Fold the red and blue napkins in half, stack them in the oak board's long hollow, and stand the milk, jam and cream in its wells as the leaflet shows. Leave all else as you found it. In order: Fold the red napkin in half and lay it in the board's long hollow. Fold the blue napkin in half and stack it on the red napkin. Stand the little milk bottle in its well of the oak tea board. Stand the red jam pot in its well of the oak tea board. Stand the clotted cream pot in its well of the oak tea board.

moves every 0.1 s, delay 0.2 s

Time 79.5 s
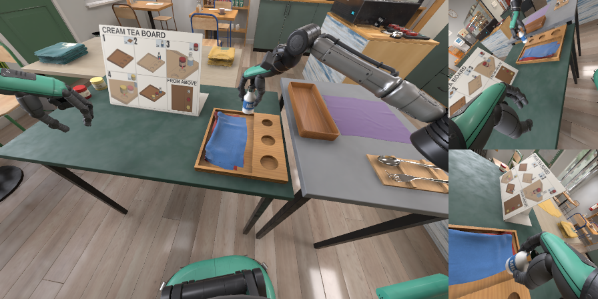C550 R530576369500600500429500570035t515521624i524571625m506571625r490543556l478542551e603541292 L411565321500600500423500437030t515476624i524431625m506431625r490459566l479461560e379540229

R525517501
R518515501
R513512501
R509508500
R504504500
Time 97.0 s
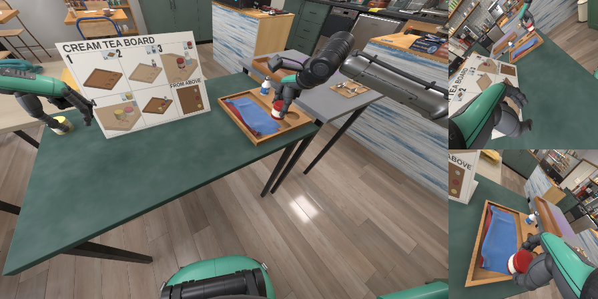C550 R553576361500600500500500600042t515517624i523573626m506574625r490542556l478542551e615541281 L411565321500600500423499437030t515476624i524431625m506431625r490459566l479461560e378540228

hold
hold
hold
hold
R503499512
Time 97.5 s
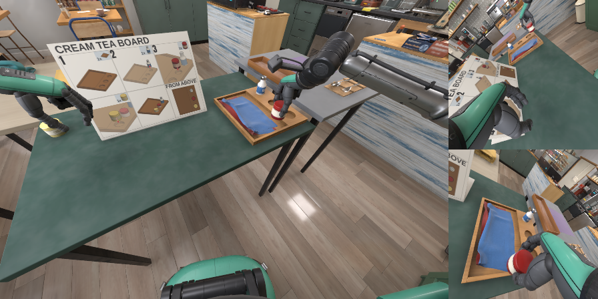C550 R553576361500600500500500600042t515517624i523573626m506574625r490542556l478542551e616541280 L411565321500600500423500437030t515476624i524431625m506431625r490459566l479461560e379540229

R506498525
R508499536500499500500
R510502543
R511505547
R511507549
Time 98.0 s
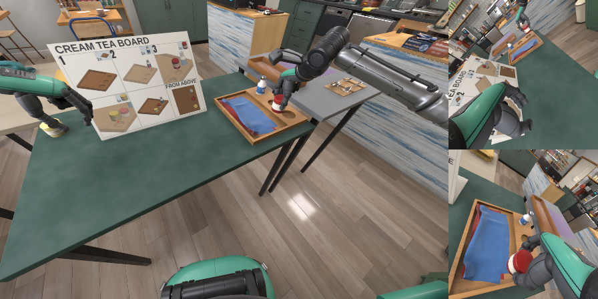C550 R555576373500600500500500600042t515517624i523573626m506574625r490542556l478542551e612541284 L411565321500600500423500437030t515476624i524431625m506431625r490459566l479461560e379540229

R511509548501499500500
R510511545e472499521
R509513539
R508514534
R506515525
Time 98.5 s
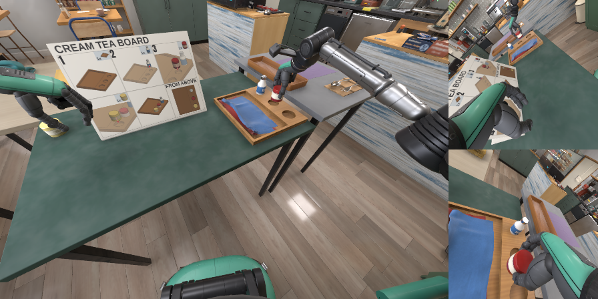C550 R561582397500600499499501600042t515517624i523573626m506574625r490542556l478542551e598542296 L411565321500600500423500437030t515476624i524431625m506431625r490459566l479461560e379540229

R504514518501500500500
R502512511
R501509506
R501505503
hold
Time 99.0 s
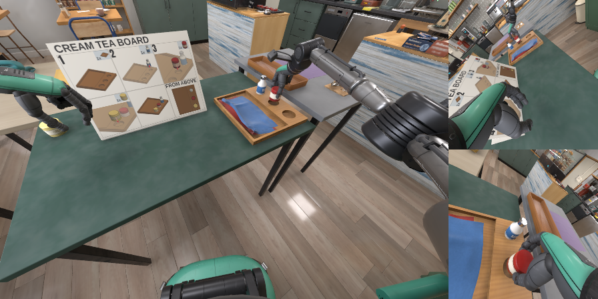C550 R563589408500600500499500600042t515517624i523573626m506574625r490542556l478542551e585543302 L411565321500600500423500437030t515476624i524431625m506431625r490459566l479461560e379540229

hold
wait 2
R500500499
R500502498
R501503498500500501500
R501504498499499501500
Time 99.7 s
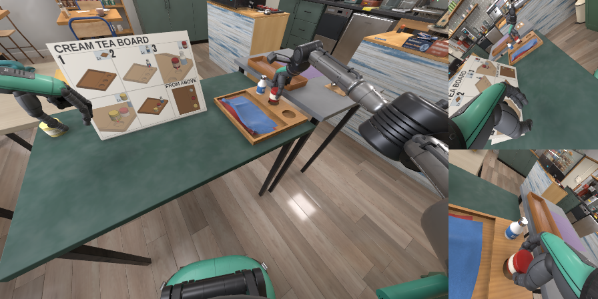C550 R563590409500600500499500600042t515517624i523573626m506574625r490542556l478542551e585544302 L411565321500600500423500437030t515476624i524431625m506431625r490459566l479461560e379540229

R500505498499499501500
R500505498
R500504499
R500504499
R500505500
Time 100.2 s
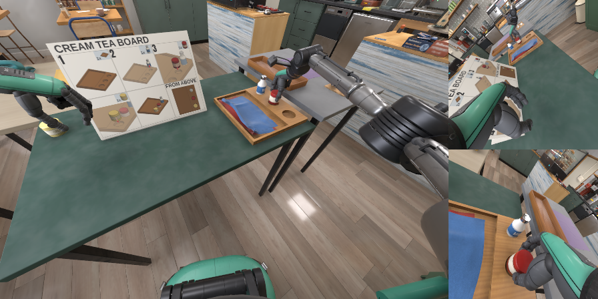C550 R564593408499600499498501600042t515517624i523573626m506574625r490542556l478542551e585545302 L411565321500600500423500437030t515476624i524431625m506431625r490459566l479461560e379540229

R500505500
R499505500
R500505499
R501505499
R501505500
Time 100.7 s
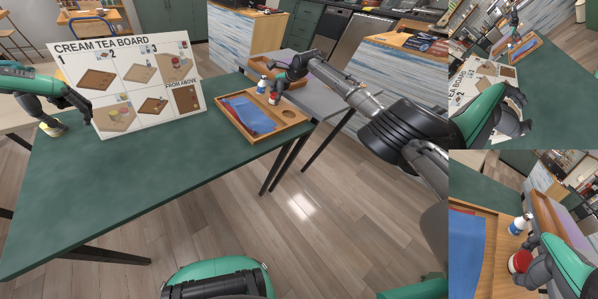C550 R563596408499600499498501600042t515517624i523573626m506574625r490542556l478542551e585546302 L411565321500600500423500437030t515476624i524431625m506431625r490459566l479461560e379540229

R500499500m500492498r500501500
hold
hold
hold
hold
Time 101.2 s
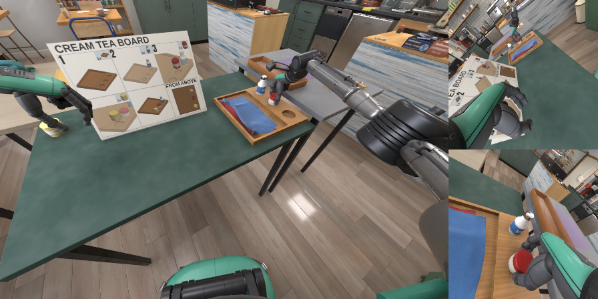C550 R563596408499600499498501600042t515517624i523573625m506574625r490543556l478542551e585546302 L411565321500600500423500437030t515476624i524431625m506431625r490459566l479461560e379540229

hold
R500501500t500512498i500494499m500495499
Rt500503500i500499500m500499500
Rt500499500i500501500m500501500
Rt500499500i500502500m500501500
Rt500498500i500502500m500502500
Rt500498500i500503500m500503500
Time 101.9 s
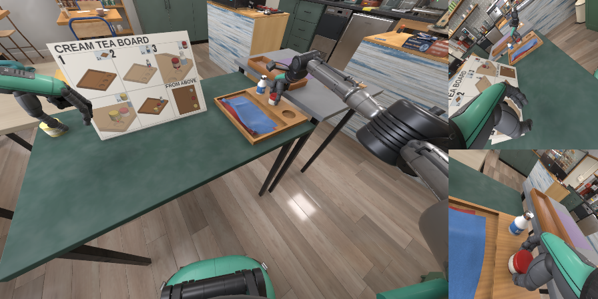C550 R563596408499600499498501600044t515515625i524574626m506575625r490543556l478542551e585547302 L411565321500600500423500437030t515476624i524431625m506431625r490459566l479461560e379540229

Rt500494500i500508500m500507500r500499502l500499501
Rt500491500i500512500m500511500r500500504l501497503
Rt500493500i500509500r500499504l500499504
Rr500497504l500499503
R500495499r500497504l500501504 L499499499
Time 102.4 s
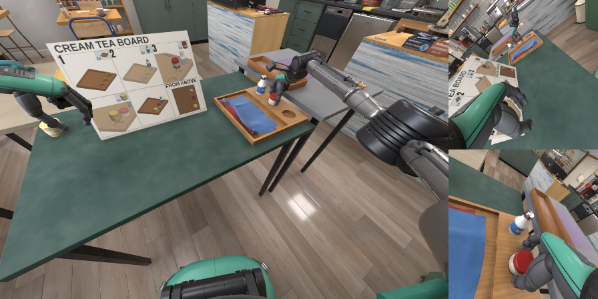C550 R564597408499600499498501600059t515509625i524583626m506583625r490543558l478540552e585547302 L411565321500600500423500437030t515476624i524431625m506431625r490459566l479461560e379540229

R500486499r500499505l501499504 L498498497
R501479497500498500500l501499504 L495497494500498500500t500505500i500495500m500494500
R500477494500495500500r500500502 L490495490500494500500t500511500i500489500m500489500
R500478491500492500500r500500501 L484494488500491500500t500515500i500485500m500484500
R500481487500488500500 L478494489500487500500t500517500i500483500m500483500
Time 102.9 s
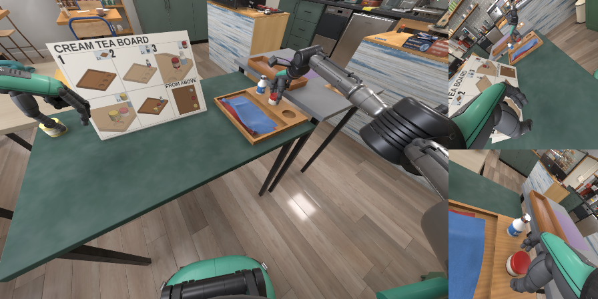C550 R564592407499600499497501600068t515505624i524587626m506588625r490540565l479539558e586545301 L410564320500600500423500436032t515477624i524429625m506430625r490459566l479461560e378540228

R500485482500485500500 L474496493500484500500t500514500i500487500m500487500
R499487477500484500500 L471500499500483500500i500492500
R499486474500483500500 L469504505500482500500m500497500
R500487471500483500500 L468506510500482500500
R500486468500483501500 L467508515500482500500
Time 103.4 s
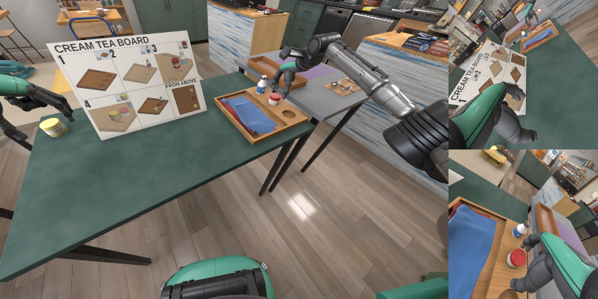C550 R563582399499600500475500597068t515505624i524587626m506588625r490540566l479539559e596544297 L398562316500600500442500419076t515498624i524408625m506408625r490459566l479461560e377535217

R499486465499483501500e524496481 L466511519500482501500
R499486464499483500500e523494480 L466513522500482501500
R499487463500483500500 L466514524501482501500
R499488462500483500500 L466515526501482501500
R499488462499483500500 L467515527500482501500
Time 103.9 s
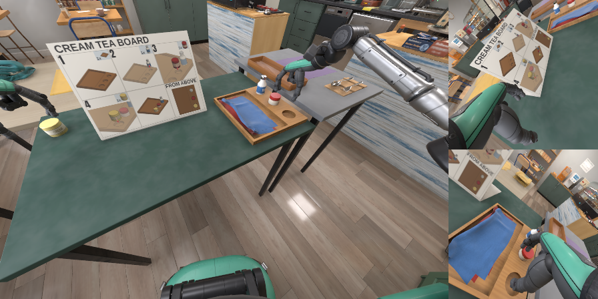C550 R563575382500600500446500584068t515505624i524587626m506588625r490540566l479539559e609543287 L379568324500600499472499404078t515500624i524407625m506407625r490459566l479461560e377537220

R499489464499483500500 L469516528500482501500
R500490466499483501500 L470516528501482501500
R500491467499483501500 L472515527501481501500
R499492470499483500500 L475515525500481501500
R499493473499484500500 L478514523500483501500e511502525
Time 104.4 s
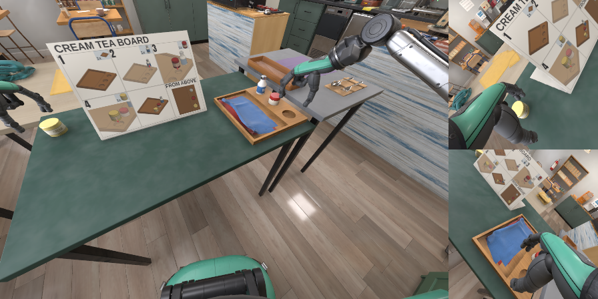C550 R563568363500600501423499563068t515505624i524587626m506588625r490540566l479539559e618541277 L362576338501600500505500400078t515500624i524407625m506407625r490459566l479461560e380543234

R500495477499485500500 L481513520501484501500e509499523
R500496481500488500500 L485511517501487501500
R500498485500491500500 L489509514501491501500
R500499490499495501500 L493506509500494501500
L497503504
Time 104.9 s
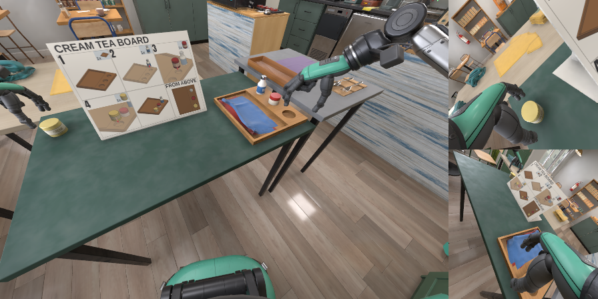C550 R563565349500600501408500540068t515505624i524587626m506588625r490540566l479539559e622539271 L350583349501600500535500406078t515500624i524407625m506407625r490459566l479461560e385544247

R500500499500499500500
L500499500
hold
hold
L500504500
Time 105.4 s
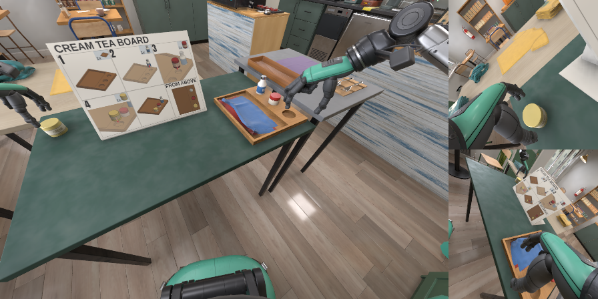C550 R563565347500600500406500535068t515505624i524587626m506588625r490540566l479539559e623539270 L348585352500600500540500408078t515500624i524407625m506407625r490459566l479461560e387544251

L500509499
L501514499
L501518499t500497500i500502500m500503500
L500518500t500495500i500505500m500505500
L500516500t500495500m500505500
L500511500t500495500i500505500m500505500
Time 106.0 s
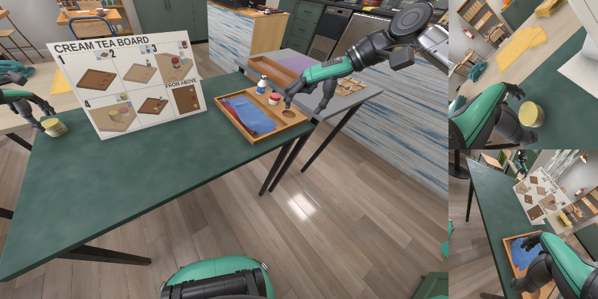C550 R563565347500600500406500535068t515505624i524587626m506588625r490540566l479539559e623539270 L348591351500600500540500408077t515499624i524407625m506407625r490459566l479461560e387546250

L500507499t500495500i500505500m500505500
L500504499t500495500i500505500m500505500
Lt500496500i500505500m500505500
L500500500t500496500i500505500m500505500
L500500500t500496500i500505500m500500499
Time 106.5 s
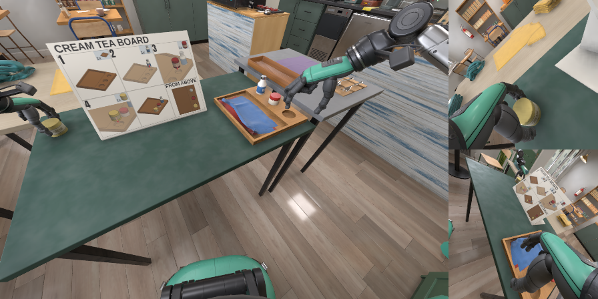C550 R563565347500600500406500535068t515505624i524587626m506588625r490540566l479539559e623539270 L348597351500600500540500408061t515491624i524415625m506416625r490459566l479461560e388548250

Lt500496500i500505500m500499500
Lt500496500i500505500m500498500
Li500502500m500503500
Lt501490499i499504499m500506499r500500498l500500498
Lt502484498i499507499m500509499r500500497
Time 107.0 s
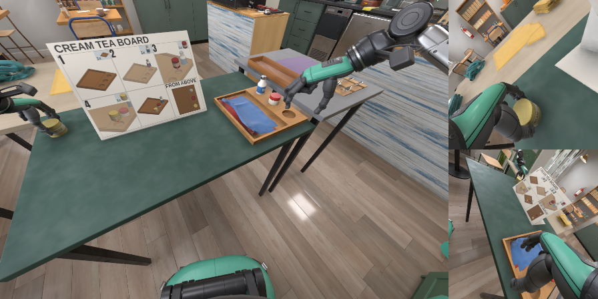C550 R563565347500600500406500535068t515505624i524587626m506588625r490540566l479539559e623539270 L348597351500600500540500408053t515487624i524421626m506417625r490459566l479461560e388548250

Lt502483498i499508499m500507499l501500497
Lt501482498i499511499m500509499r500500497
Lt501482497m500509498r500500497l501499497
L501499499
L505494493r500500497l500500498
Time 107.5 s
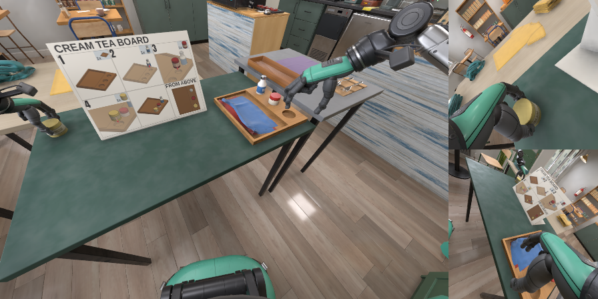C550 R563565347500600500406500535068t515505624i524587626m506588625r490540566l479539559e623539270 L348597351500600500540500408049t515485624i524422625m506421625r490459563l479461557e388548250

L511487486501500500500l500500498
L519482476r500499497l500500498
L527481468500501500500
R500499499 L533482464r499499498l500499498
L538483463500502499500
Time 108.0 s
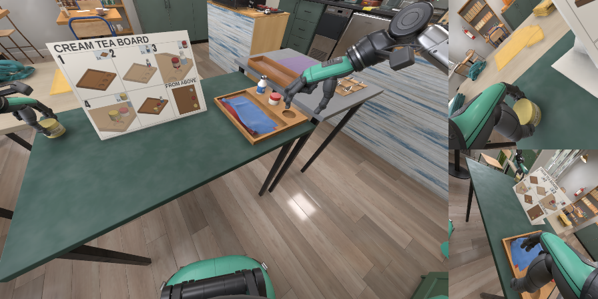C550 R563565347500600500406500535068t515505624i524587626m506588625r490540566l479539559e623539270 L353593346500600501540501408049t515485624i524422626m506421625r491459558l479460553e383547241

L542485465499503499500
L545486469499503499500r500499499l500499499
L549487476499503499500
L552488484499503499500
L554490493499503499500
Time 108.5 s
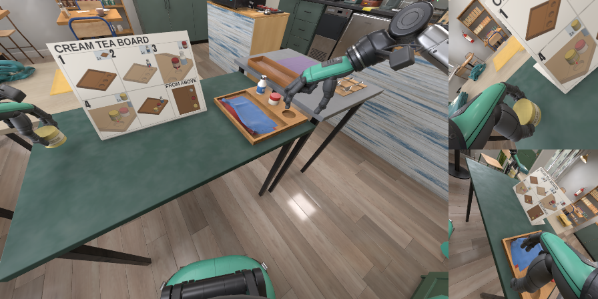C550 R563565347500600500406500535068t515505624i524587626m506588625r490540566l479539559e623539270 L374584328499600501537501407049t515486624i524422626m506421625r490458556l478459551e377539219

L555492501500503499500
L556494509500503499500e504512527
L555496515500503500500e507515536
L554497520500503500500e511518542
L553499522499503499500e515519545
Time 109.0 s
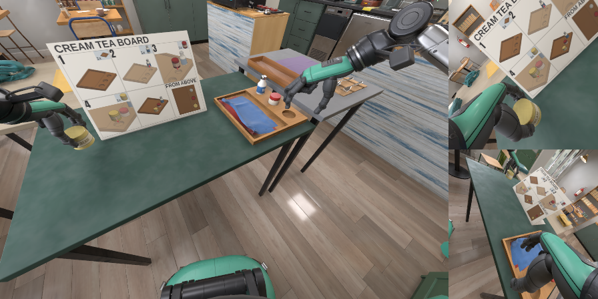C550 R563565347500600500406500535068t515505624i524587626m506588625r490540566l479539559e623539270 L402580326500600501532501405049t515486624i524422626m506421625r490458556l478458551e378540223

L551499524e520517547
L550499526500502500500e524514547
L550499527501502500500e527511545
L549501528501502500500e530509543
L548501530500502500500e534506541
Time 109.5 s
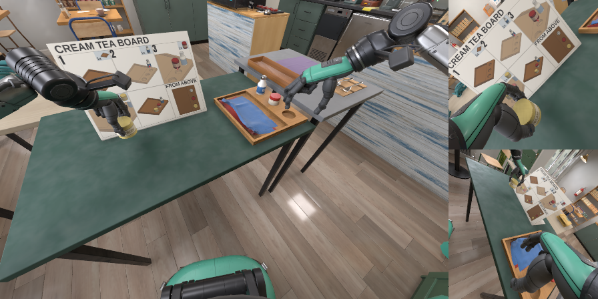C550 R563565347500600500406500535068t515505624i524587626m506588625r490540566l479539559e623539270 L430579338500600500527500404049t515486624i524422626m506421625r490458556l478458551e386549247

L548501530500503500500e537503539
L548501531e539500536
L546501532501502500500
L543501532
L539502531501501500500
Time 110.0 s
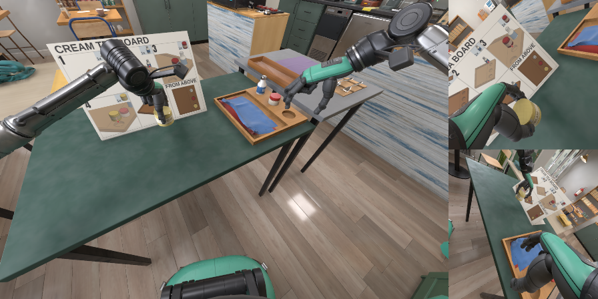C550 R563565347500600500406500535068t515505624i524587626m506588625r490540566l479539559e623539270 L456580355500600499524499403049t515486624i524422626m506421625r490458556l478458551e405552270

L531502526501501500500
L523501521
L512500512
hold
hold
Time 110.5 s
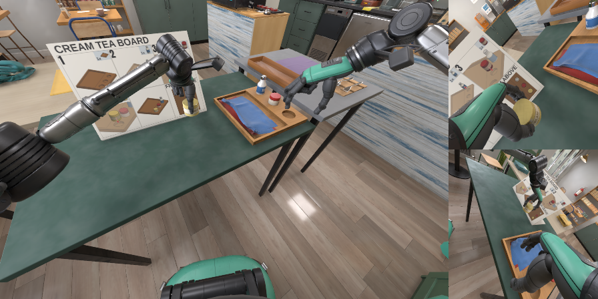C550 R563565347500600500406500535068t515505624i524587626m506588625r490540566l479539559e623539270 L475581370500600499521500402049t515486624i524422626m506421625r490458556l478458551e425550282

hold
hold
hold
B500497497
B501488487
B501475472
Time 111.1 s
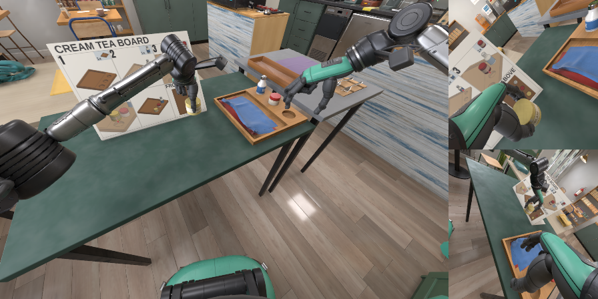C550 R563565347500600500406500535068t515505624i524587626m506588625r490540566l479539559e623539270 L475581371500600500522500402049t515485624i524422626m506421625r490458556l478458551e426550282

B501462459
B500452450
B500447444
B500446441
B500449444
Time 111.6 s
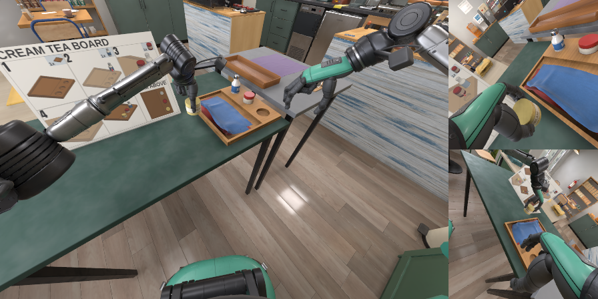C550 R563565347500600500406500535068t515505624i524588626m506588625r490540566l479539559e623539270 L476581371500600500521500402049t515485624i524422626m506421625r490458556l478458551e427550282

L498499499 B500454450
B500463460
B501475472
B501489487
hold
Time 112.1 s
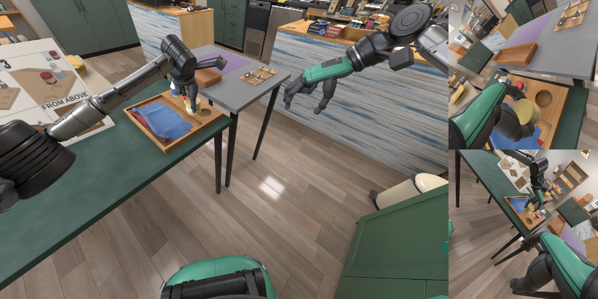C550 R562565347499600500406499535068t515505624i524588626m506588625r490540566l479539559e622539270 L475581371499600500522500402049t515485624i524422626m506421625r490458556l478458551e425550282

hold
hold
hold
hold
hold
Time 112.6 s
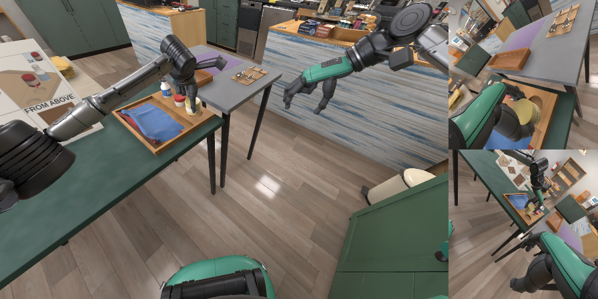C550 R563565347500600500406500535068t515505624i524588626m506588625r490540566l479539559e624539270 L475581371500600500522500402049t515485624i524422626m506421625r490458556l478458551e427550283

Lt500482497r500499500
hold
hold
L500501505
L498503510
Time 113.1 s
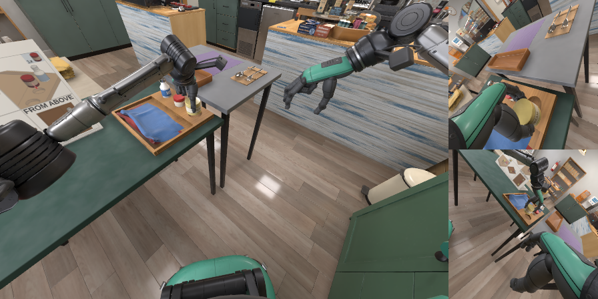C550 R563565347500600500406500535068t515505624i524588626m506588625r490540566l479539559e623539270 L475581371500600500522500402049t514485624i524422626m506421625r490457556l478458551e426550282

L497506514
L496508516
L497510515500500500500
L498510512
L499509508
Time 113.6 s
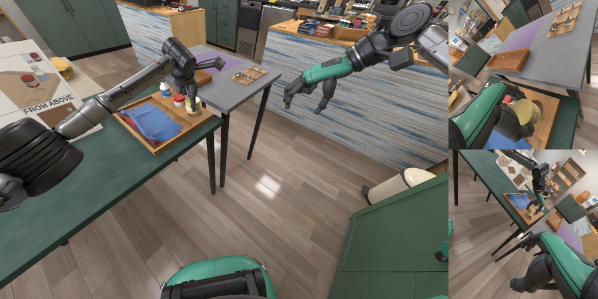C550 R563565347500600500406500535068t515505624i524588626m506588625r490540566l479539559e623539270 L474584377500600500521500402049t514486624i524422626m506421625r490457556l478458551e430550284

L499507505
hold
L500500500
hold
hold
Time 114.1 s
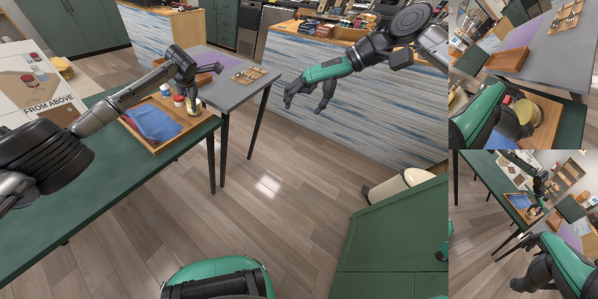C550 R563565347500600500406500535068t515505624i524588626m506588625r490540566l479539559e623539270 L473589381500600500522500402049t514486624i524422626m506421625r490457556l478458551e433550285

Lt502482497
hold
L500500500
L501503499
L502505499
L501505499
L501504500
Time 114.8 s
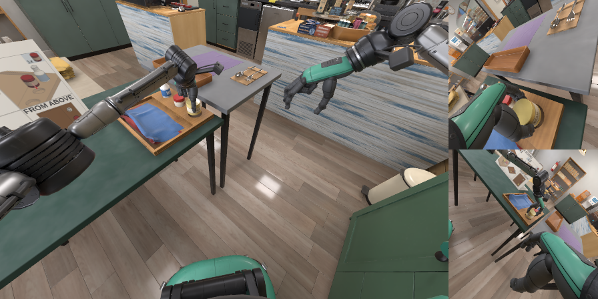C550 R563565347500600500406500535068t515505624i524588626m506588625r490540566l479539559e623539270 L473589381500600500522500402049t515486624i524422626m506421625r490457556l478458551e433550285

L500505500
L500505500
L499505499
L500504499
L500505500
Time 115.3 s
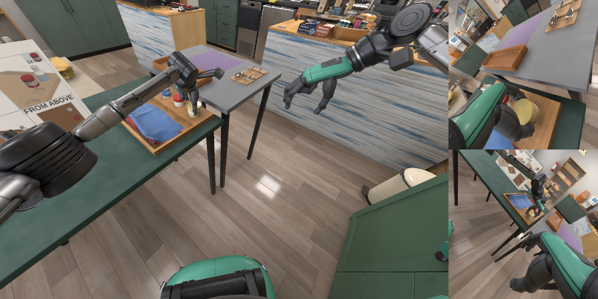C550 R563565347500600500406500535068t515505624i524588626m506588625r490540566l479539559e623539270 L474592381500600500521500402049t515486624i524422626m506421625r490457556l478458551e434552284

L500505500
L500505499
L500504499
L500499500
hold
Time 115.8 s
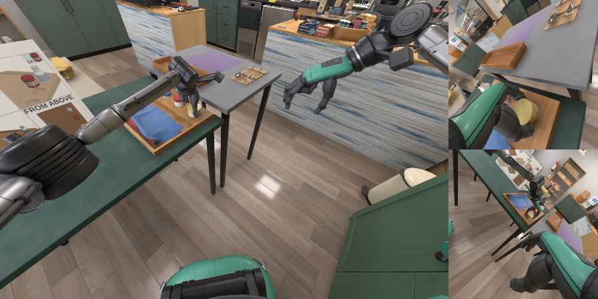C550 R563565347500600500406500535068t515505624i524588626m506588625r490540566l479539559e623539270 L474595381500600500522500402049t515485624i524422626m506421625r490457556l478458551e434553284

hold
hold
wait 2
L500500499t502486498i499507499m500506499
L500501499t501495500i500502500m500502500
Lt500501500i500499500m500499500
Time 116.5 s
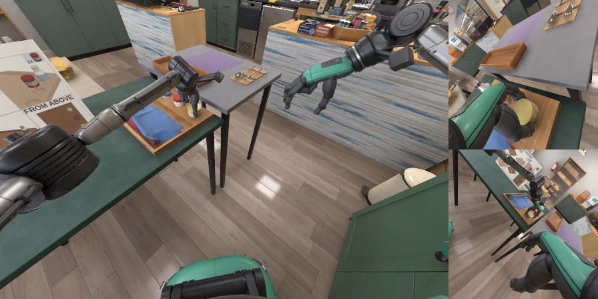C550 R563565347500600500406500535068t515505624i524588626m506588625r490540566l479539559e623539270 L474595381500600500522500402049t515486624i524422626m506421625r490457556l478458551e434553284

L500500500499500500500i500499500m500499500
Lt500502500i500498500m500498500
Lt500502500i500498500m500498500
Lt500505500i500494500m500495500r500501501l500501501
Lt500510500i500489500m500490500r500501502
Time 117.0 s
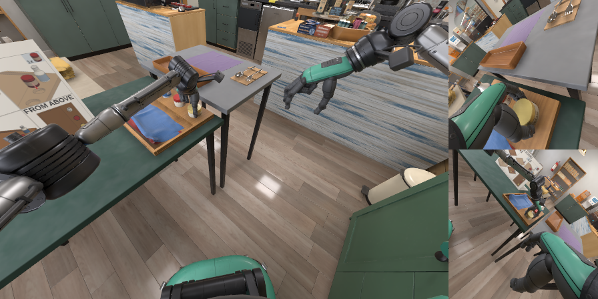C550 R563565347500600500406500535068t515505624i524588626m506588625r490540566l479539559e623539270 L474595381500600499522499402053t515488624i524420626m506419625r490457556l478458551e434553284

Lr500502506l500501504
Lt500505500r500501504
L500496500r500501507l501501506
L499488499500501500500
L496480496500503499500r500501503l501501504
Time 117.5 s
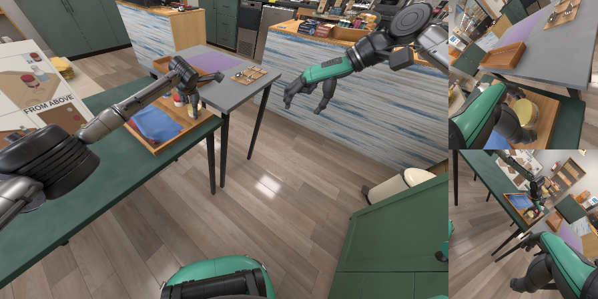C550 R563565347500600500406500535068t515505624i524588626m506588625r490540566l479539559e623539270 L474595381500600499522499402074t515498624i524409626m506409625r490459561l478460554e434553284

L492476492500506500500r500500502
L487476488500510500500
L480480482500514500500
L474483477500516500500
L469485472500517499500
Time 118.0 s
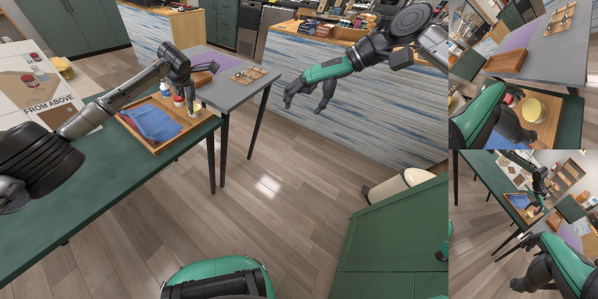C550 R563565347500600500406500535068t515505624i524588626m506588625r490540566l479539559e623539270 L471585378500600500513500401074t515498624i524409626m506409625r490460566l479461559e428551283

L466486468500517499500e455500474
L463486466499517500500
L462486465499516500500
L462488465499515499500
L462488465499515499500
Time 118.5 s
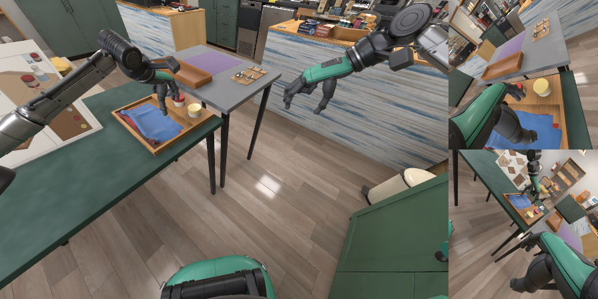C550 R563565347500600500406499535068t515505624i524588626m506588625r490540566l479539559e623539270 L455577363500600500482500402074t515498624i524409626m506409625r490459566l479461559e405552270

L461488465499515500500
L461489464500515500500
L461489464500516500500
L462489465499516500500
L463490466499517499500
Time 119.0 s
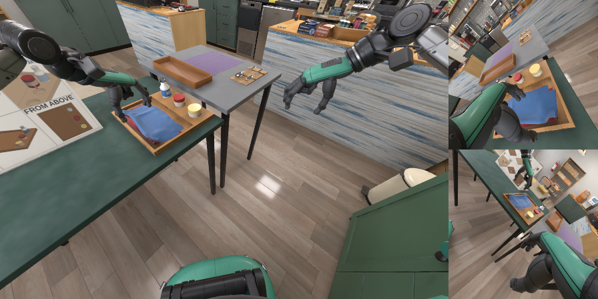C550 R563565347500600500406499535068t515505624i524588626m506588625r490540566l479539559e623539270 L435571343500600501456501410074t515498624i524409626m506409625r490459566l479461559e388550250

L465492468499517499500
L468494471499516500500
L472496476499514500500e492488478
L478498481499511500500e495491485
L485498487499507500500e497495489
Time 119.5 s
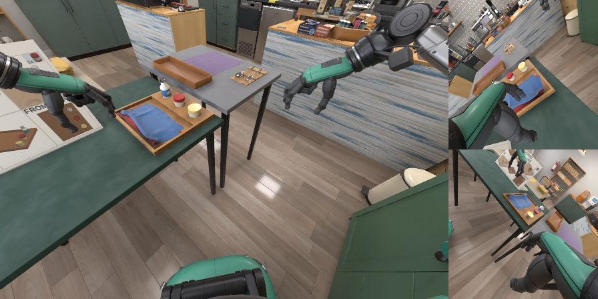C550 R563565347500600500406500535068t515505624i524588626m506588625r490540566l479539559e623539270 L416566326500600501431501427074t515498624i524409626m506409625r490459566l479461559e380545233

L493499494
L497500498500501500500
hold
hold
hold
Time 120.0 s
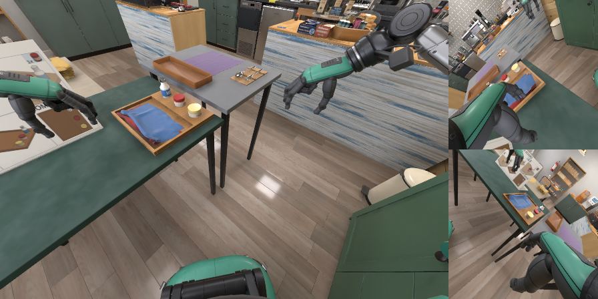C550 R563565347500600500406500535068t515505624i524588626m506588625r490540566l479539559e623539270 L409566320500600501423500436074t515498624i524409626m506409625r490459566l479461559e378542227

hold
hold
hold
hold
hold
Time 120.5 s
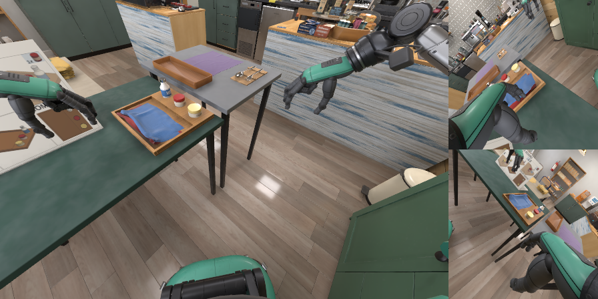C550 R563565347500600500406500535068t515505624i524588626m506588625r490540566l479539559e623539270 L409566320500600501423500436074t515498624i524409626m506409625r490459566l479461559e378542227

hold
hold
hold
hold
hold
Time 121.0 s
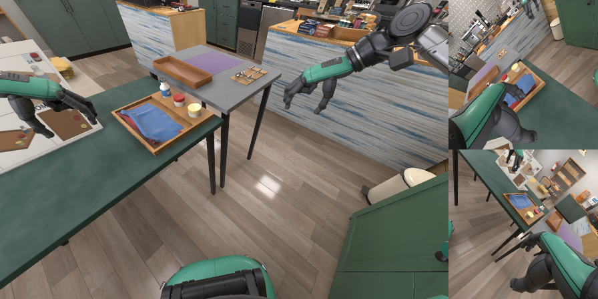C550 R563565347500600500406500535068t515505624i524588626m506588625r490540566l479539559e623539270 L409566320500600501423500436074t515498624i524409626m506409625r490459566l479461559e378542227

done
